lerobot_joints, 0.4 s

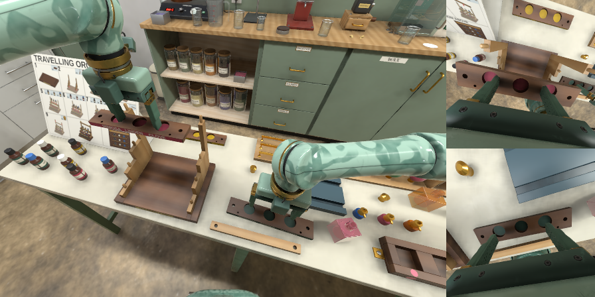R joints 85 40 -97 130 102 -102 141, 353 -132 57, 0 1 -100, -31 -95 -1, 99. L joints 110 43 -87 104 141 -121 90, 488 197 247, 0 0 -100, -24 -97 0, 82. Torso joints 271. Base. Head 0 50. Camera 171 0 521, 64 0 -77, 0 -100 0
{"right_j1.pos": 85.5, "right_j2.pos": 40.0, "right_j3.pos": -96.7, "right_j4.pos": 130.1, "right_j5.pos": 102.3, "right_j6.pos": -102.1, "right_j7.pos": 141.4, "right_grip.pos": 90, "left_j1.pos": 110.1, "left_j2.pos": 43.3, "left_j3.pos": -86.8, "left_j4.pos": 104.5, "left_j5.pos": 140.8, "left_j6.pos": -121.1, "left_j7.pos": 89.7, "left_grip.pos": 74, "t1.pos": 270.6, "forward.pos": 0.0, "left.pos": 0.0, "turn_left.pos": 0.0, "pan.pos": 0.0, "tilt.pos": 49.9}

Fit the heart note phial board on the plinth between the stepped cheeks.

{"right_j1.pos": 85.5, "right_j2.pos": 40.0, "right_j3.pos": -96.7, "right_j4.pos": 130.1, "right_j5.pos": 102.3, "right_j6.pos": -102.1, "right_j7.pos": 141.5, "right_grip.pos": 90, "left_j1.pos": 98.3, "left_j2.pos": 51.2, "left_j3.pos": -87.1, "left_j4.pos": 116.0, "left_j5.pos": 126.1, "left_j6.pos": -111.9, "left_j7.pos": 87.7, "left_grip.pos": 65, "t1.pos": 270.6, "forward.pos": 0.0, "left.pos": 0.2, "turn_left.pos": 0.0, "pan.pos": 0.0, "tilt.pos": 49.9}
